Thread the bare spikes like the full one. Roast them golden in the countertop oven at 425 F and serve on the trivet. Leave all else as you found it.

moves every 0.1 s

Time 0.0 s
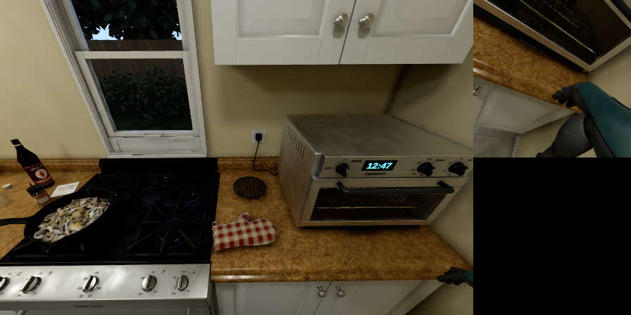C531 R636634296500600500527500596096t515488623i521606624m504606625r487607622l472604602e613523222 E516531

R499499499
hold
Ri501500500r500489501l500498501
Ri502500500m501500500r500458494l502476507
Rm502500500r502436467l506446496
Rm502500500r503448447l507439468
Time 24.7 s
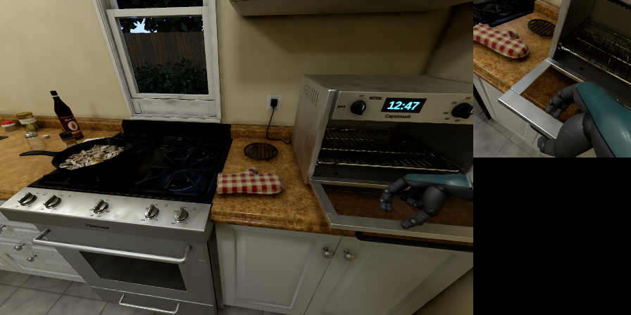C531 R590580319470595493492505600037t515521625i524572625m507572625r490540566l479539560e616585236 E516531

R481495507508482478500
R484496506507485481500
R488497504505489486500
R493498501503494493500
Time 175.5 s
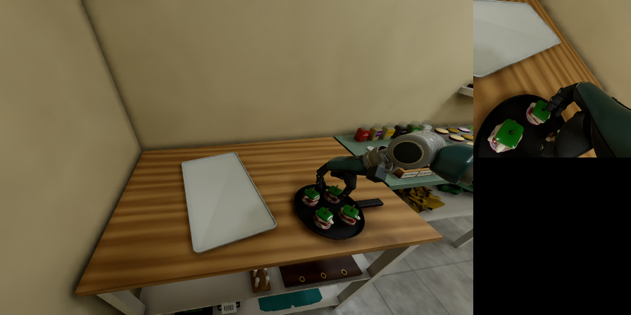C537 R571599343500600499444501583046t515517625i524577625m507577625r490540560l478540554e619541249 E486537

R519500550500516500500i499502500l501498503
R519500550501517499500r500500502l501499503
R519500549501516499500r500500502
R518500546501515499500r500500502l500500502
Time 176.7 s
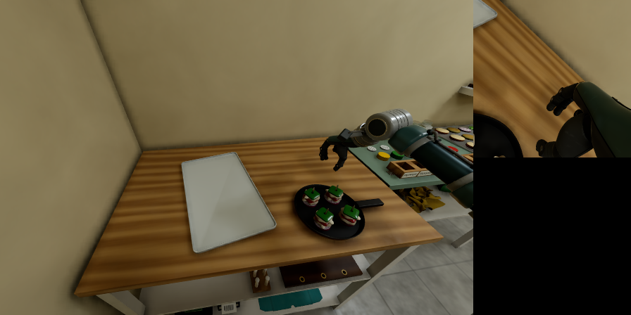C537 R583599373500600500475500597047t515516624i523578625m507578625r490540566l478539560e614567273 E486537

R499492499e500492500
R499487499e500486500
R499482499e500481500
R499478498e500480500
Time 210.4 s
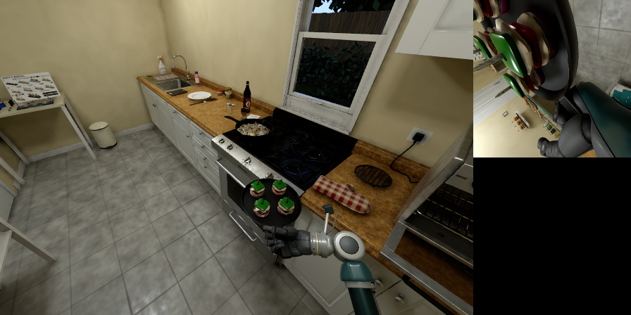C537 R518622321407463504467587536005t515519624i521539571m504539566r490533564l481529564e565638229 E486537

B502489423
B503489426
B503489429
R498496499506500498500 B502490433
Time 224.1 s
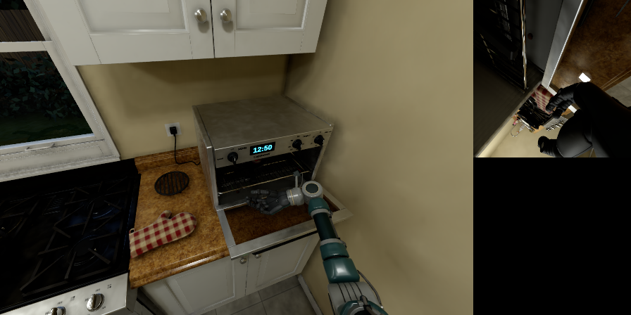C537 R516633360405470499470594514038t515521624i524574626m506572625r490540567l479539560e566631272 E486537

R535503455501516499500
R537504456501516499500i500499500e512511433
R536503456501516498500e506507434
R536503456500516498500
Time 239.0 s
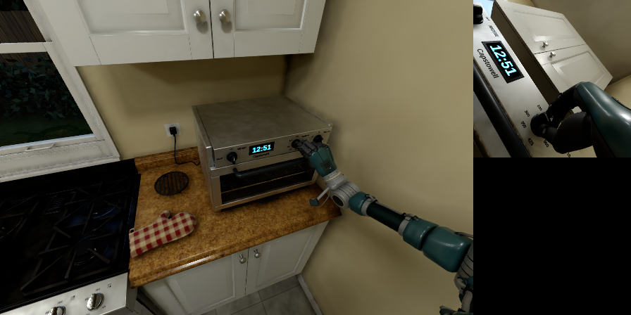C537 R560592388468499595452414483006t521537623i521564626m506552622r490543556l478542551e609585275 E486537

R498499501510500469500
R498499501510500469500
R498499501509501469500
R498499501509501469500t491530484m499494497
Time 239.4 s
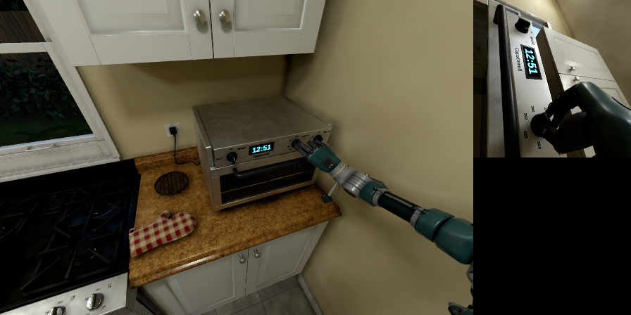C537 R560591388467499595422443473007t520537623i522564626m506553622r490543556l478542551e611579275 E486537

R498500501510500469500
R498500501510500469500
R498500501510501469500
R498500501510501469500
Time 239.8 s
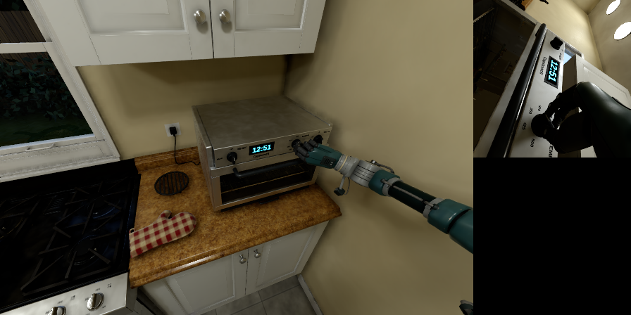C537 R559591388467500594407484467007t518537623i522564626m505553622r490543556l478542551e612573274 E486537

R498500501510501469500
R498500501510501469500t493529485i498478491
R498500501510501471500
R498500501509501475500
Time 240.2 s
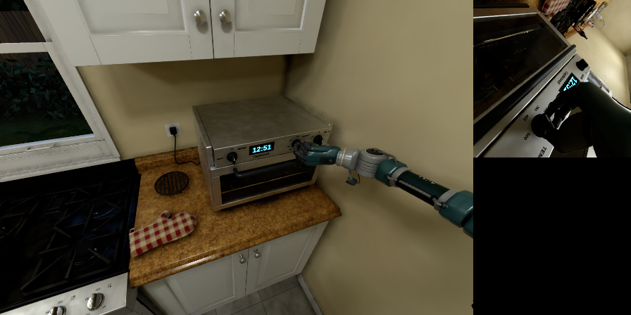C537 R559591388467500594408523468007t518537623i523564626m505553622r490543556l478542551e614568273 E486537

R499500501507501481500
R499500501504501487500
R499500502502501493500
hold
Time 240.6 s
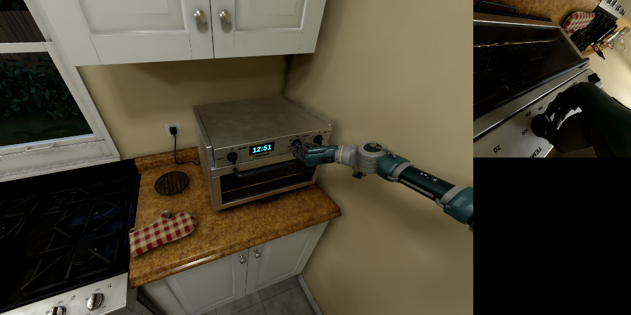C537 R559591388467500594416546471007t518537623i523564626m505554622r490543556l478542551e614566272 E486537

hold
R499500502502501496500t492529485
R499500502503501493500
R499501501504501488500
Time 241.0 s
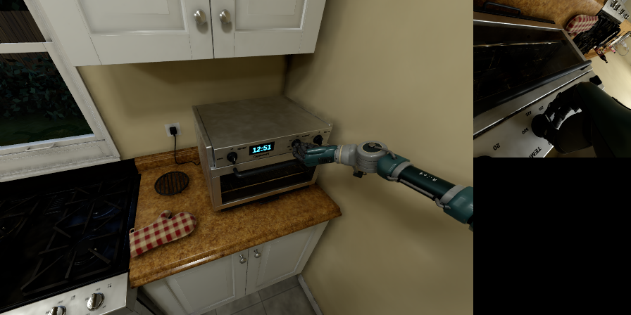C537 R559591388467500594418549471007t517537623i523564626m505554622r490543556l478542551e614566272 E486537

R499500501505501485500
R499500501506500484500
R499500501506500485500
R499500501505501488500
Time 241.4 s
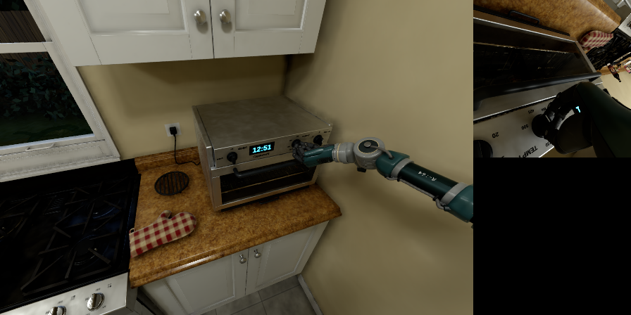C537 R559591388467500594428565475007t516537623i523564626m505554623r490543556l478542551e615564272 E486537

R499500502503501491500
R499500502502501495500
hold
hold
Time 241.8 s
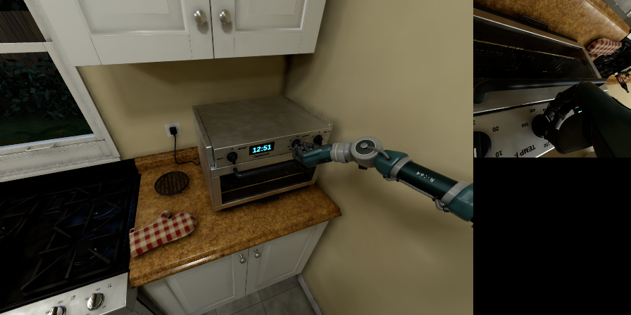C537 R559592388467500595435573477007t516537623i523564626m505555623r490543556l478542551e615564272 E486537

hold
R499500501498500506500t497521491i498483494m500493497
R499500501496501513500t498508497i500494498m500498499
R500500502494501519500t500499500i500501500m500501500
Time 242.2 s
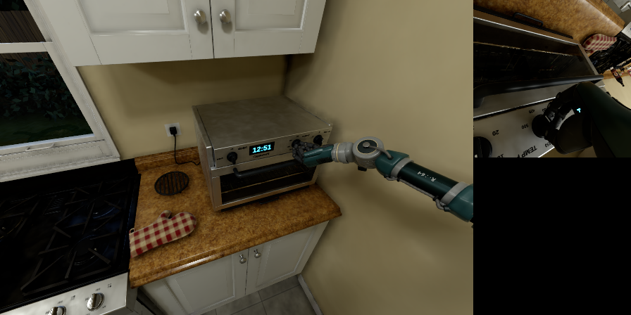C537 R559592388467500595429566475008t515537623i524563626m505555623r490543556l478542551e615565272 E486537

R500499502493501521500t501499500i499502500
R500499502493500521500t501498500i499503500m500501500
R500499501494500518500t501498500i500504500m500500499
R501499497496501511500t501496500i500506500m500501499
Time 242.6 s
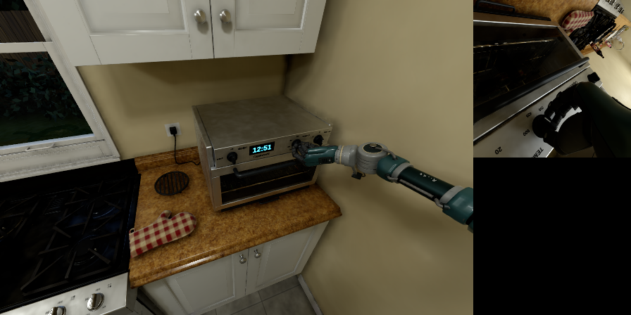C537 R559592388467500594414541470013t515535623i523565626m505559624r490543556l478542551e614567272 E486537

R502499492499501505500m500501499
R504499486i500502500
R505499482500500501500i500498500
R505499486497500507500i500497500
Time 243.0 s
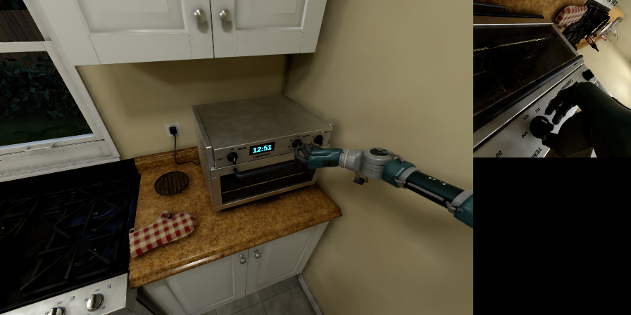C537 R560592384468500595412537471019t516532623i523570626m505561623r490543556l478542551e616563267 E486537

R504499494495501515500t500498500i500497500m500501501r500498502l500499501
R506500500491502526500t499498501i500498500m501502502r500499504l500499503
R508501501488502535500i501498500m501503502
R510500500486503542500r500499506l501499506
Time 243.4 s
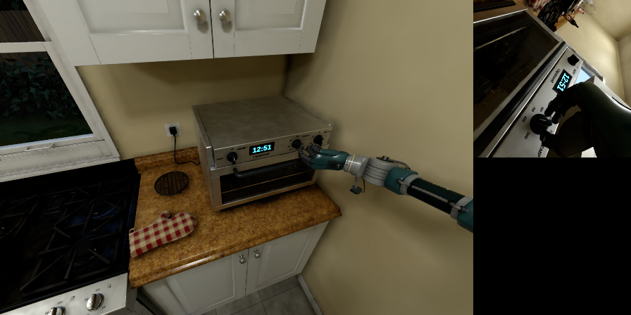C537 R563592383470501595405502470020t515529624i523566626m506563624r490541559l478541554e616565268 E486537

R511499499485504544500m501502501e497511506
R511499499484504545500r500499505l500500503e497510505
R510498500484503545500r500500502l500500502
R510500500484502545500r500500502
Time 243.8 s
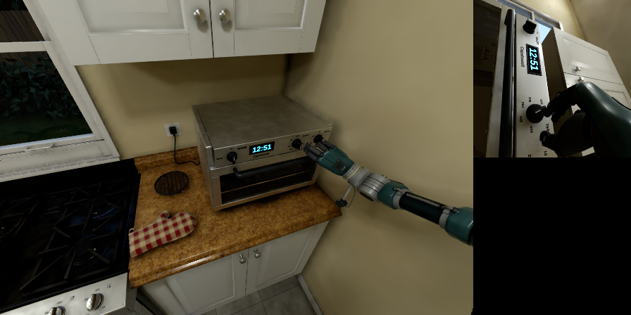C537 R568591383472504596423440480021t515529624i524565626m506564625r490540565l478540558e615569270 E486537

R511500500485501545500t500499500
R510500499486500545500l501499501
R510500500487500546500
R510501500487500546500
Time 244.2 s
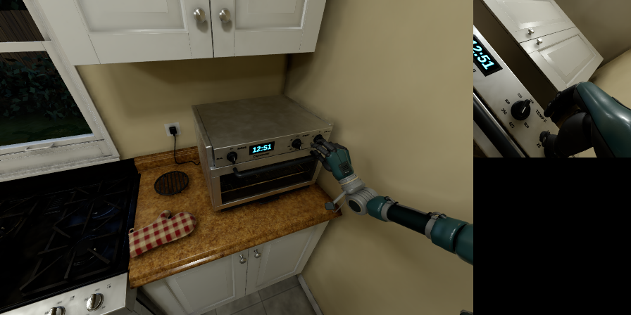C537 R573592384469505595476403497022t515528624i524565626m507564625r490540566l479539560e613575271 E486537

R510501500488501546500
R509500499488501546500
R509500499487502546500
R509499499486502545500
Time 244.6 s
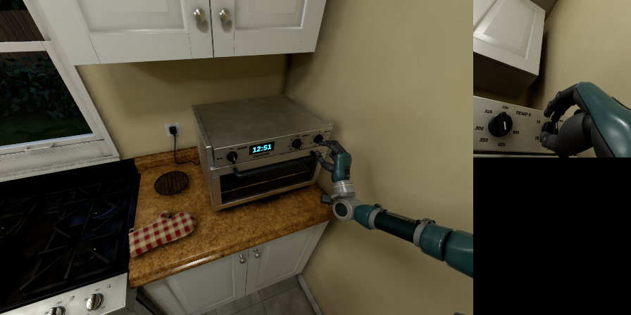C537 R578592384467500594540409514022t515528624i524565626m507564625r490540566l479539560e613578271 E486537

R509499499485501545500
R510498499484500545500
R510498500484500544500
R509498500485501541500
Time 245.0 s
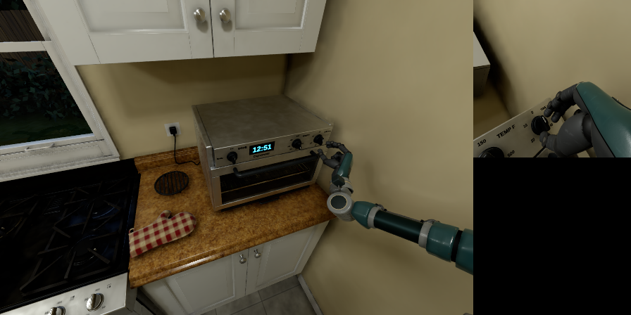C537 R581592384467500594581448528022t515528624i524565626m507564625r490540566l479539560e614574269 E486537

R508499499487501536500
R506499499490501527500
R504499499493500518500
hold
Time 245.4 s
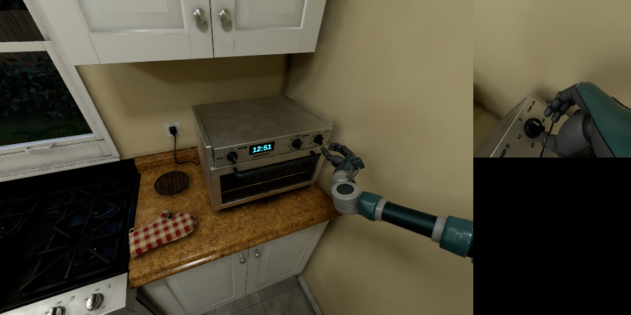C537 R585592385468500595595498532022t515528624i524565626m507564625r490540566l479539560e616568267 E486537

R500499499499500503500
hold
hold
R498500508
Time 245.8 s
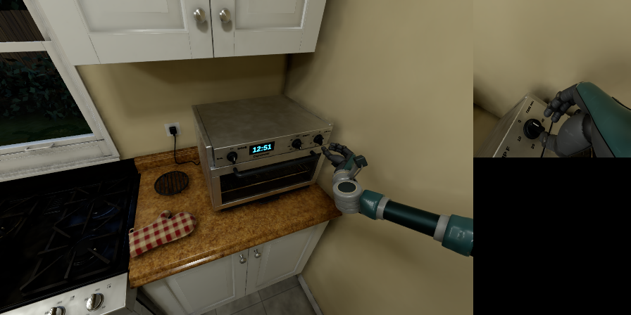C537 R585592385468500595595501532022t515528624i524565626m507564625r490540566l479539560e616568267 E486537

R497501518e493515512
R496502521
R495501518500500499500
R495500514
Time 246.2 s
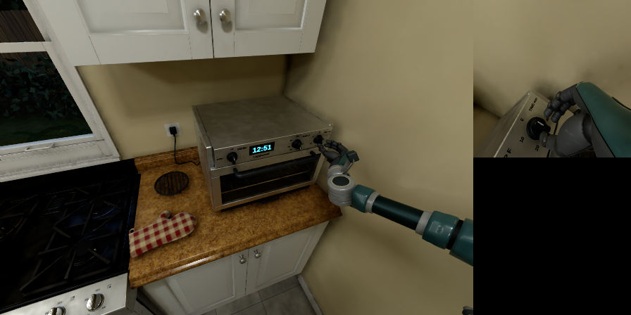C537 R584593392468500595595500532022t515528624i524565626m507564625r490540566l479539560e613575271 E486537

R495498512
R496498507
hold
hold
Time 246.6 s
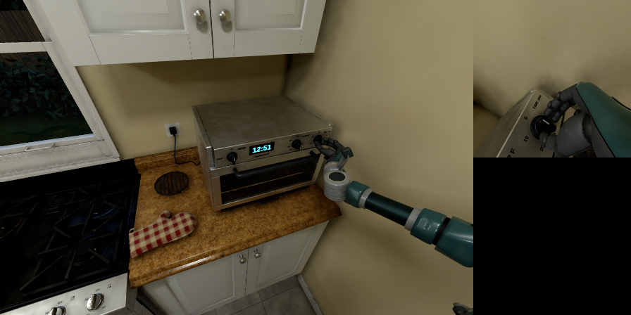C537 R583593396468500595595500532022t515528624i524565626m507564625r490540566l479539560e611578274 E486537

Rt500501500
Rt500503500i500499500m500497500
Rt500505500m500495500
R500500500m500495500
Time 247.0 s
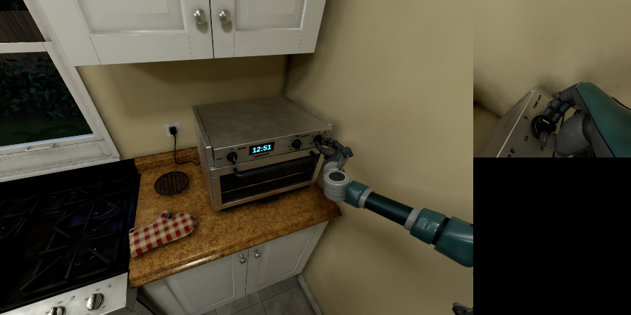C537 R583593396468500595595500532020t515529625i524565626m507562626r490540566l479539560e611578274 E486537

Rt500505500m500499500
Rt500506500
Rt500507499
Rt500508499
Rt500509499
hold
R499500501502501495500t500510499
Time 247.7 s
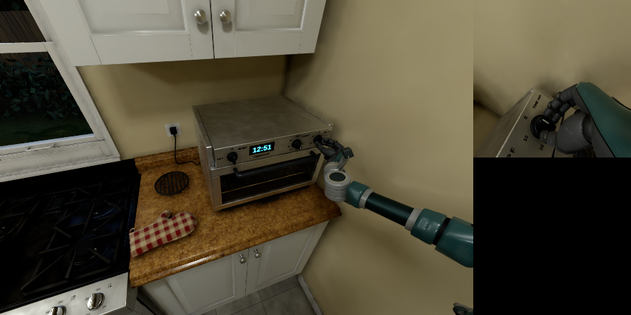C537 R583593396467500594594500533018t515531626i524565626m507562626r490540566l479539560e612578274 E486537

R500500502504501490500t500510498
R500500502506500483500t500510499
R500500503508500477500t500512496i499495499m500495498l500500499
R501500503510500472500t502526490i498489497m499489495r500500497l500500498
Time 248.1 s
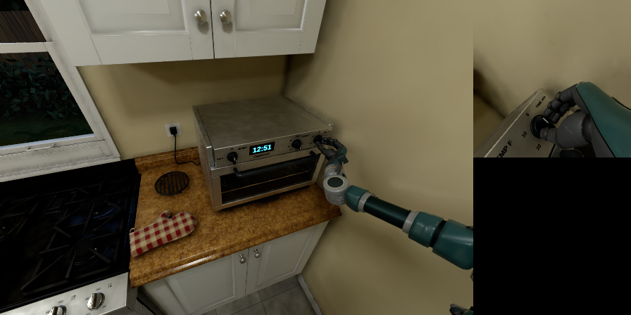C537 R583593396467500594592478532014t517534626i524564626m506562626r490540566l479539560e611580275 E486537

R501499503510501471500t503537481i497483494m499482491l501500497
R500498503511501470500t502540479i498483493m499482491r500500497
R500498503511500470500i498483493r500500497l501501497
R500498503511500470500r500500497
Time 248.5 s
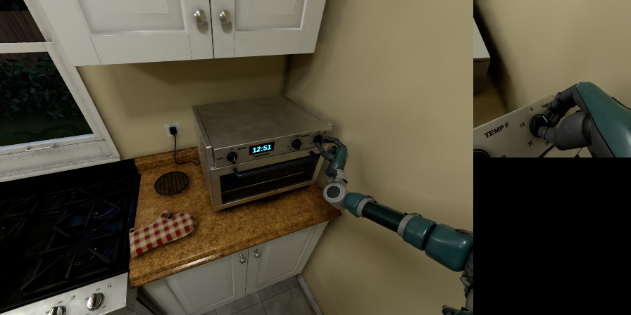C537 R584593396468500595578443527012t520534626i524562625m506560625r490540563l479539557e610583275 E486537

R499497503511500470500l500500498
R499497502511500470500r500501497l500500498
R500497503511500470500
R499497503509500470500m499492496r500501497l500501498
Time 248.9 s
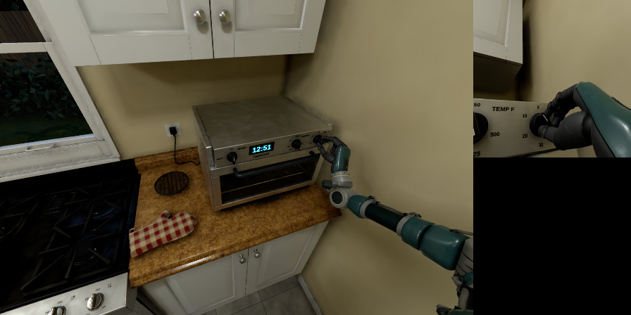C537 R584593396467500595543411515008t521536625i524564625m506553622r490541559l479540554e608585277 E486537

R499496503507499469500e499493506
R499496502506499468500
R498496502505499468500r500501499l500501498
R498497502505500468500
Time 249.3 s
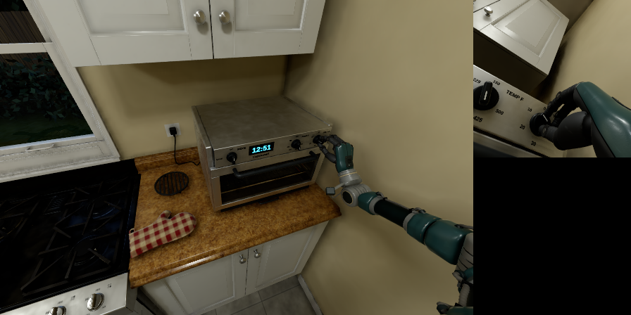C537 R584592396468505594502400506007t520536625i523564625m504552622r490541557l478541552e608582278 E486537

R497497502504501467500
R497498503504501467500r500501499
R497499503504502467500
R496499503504503468500
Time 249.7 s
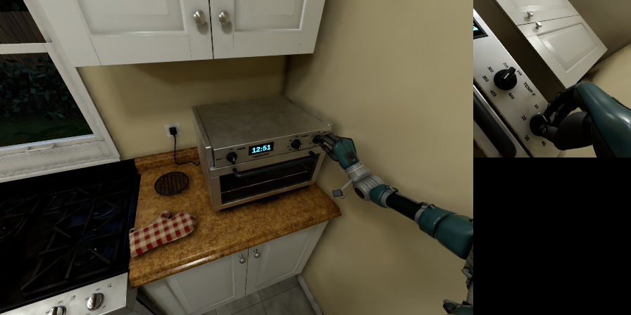C537 R584592397472511596460409498007t520536625i524564625m504552622r490542556l478541551e610578278 E486537

R496500503504504468500
R496500503504505467500
R496501503505505467500
R497502503506504468500
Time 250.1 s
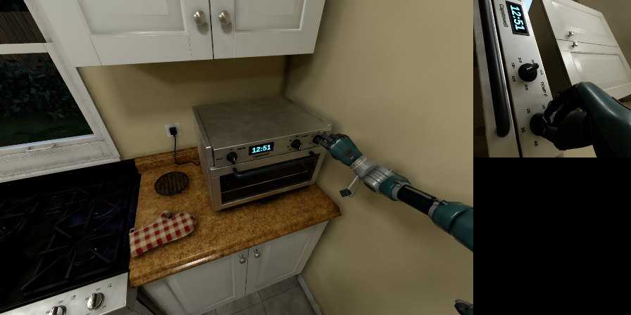C537 R583591396482512598425434494008t520536625i524564625m504552622r490542556l478541551e612573276 E486537

R497503504508503469500
R497503504509503469500
R498504504509503469500
R498504504509503469500
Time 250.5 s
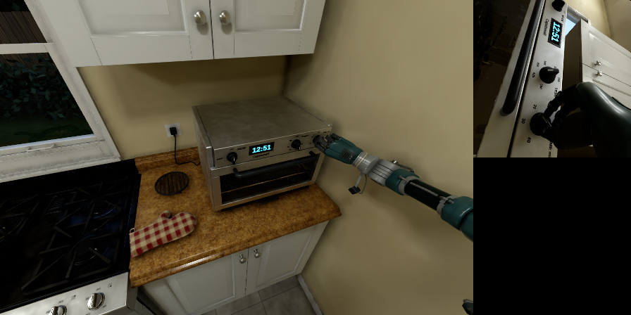C537 R583591396486505599405471488008t520536625i524565625m504552622r490542556l478541551e613570275 E486537

R498504505509503469500
R499504505510503469500
R499504505510503470500
R500504505510503470500
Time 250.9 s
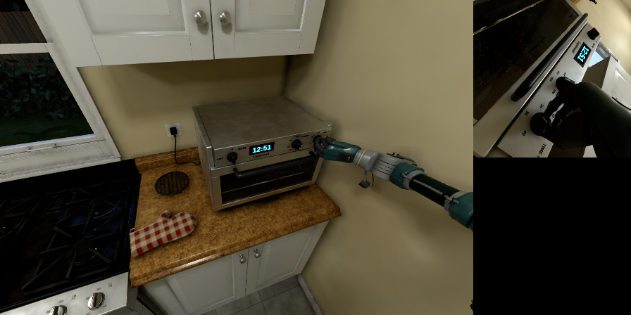C537 R582591396487497599401509487008t520536625i524565625m504552622r490542556l478541551e614567274 E486537

R500504505510503470500
R500504505511503469500
R501504505511503470500
R501503506511503472500
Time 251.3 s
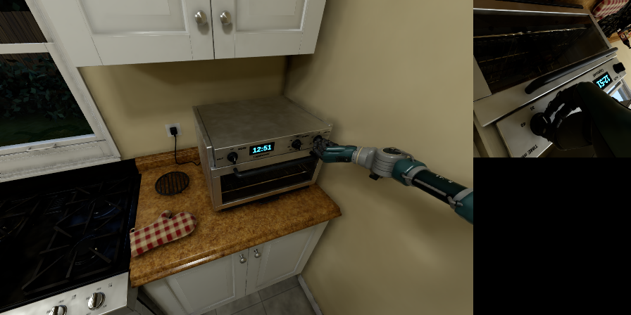C537 R582591396484489598413549491008t519536625i523564625m504552622r490542556l478541551e615565272 E486537

R501503506510503475500
R502502506508502481500
R502502506506502488500
R502501506504503494500
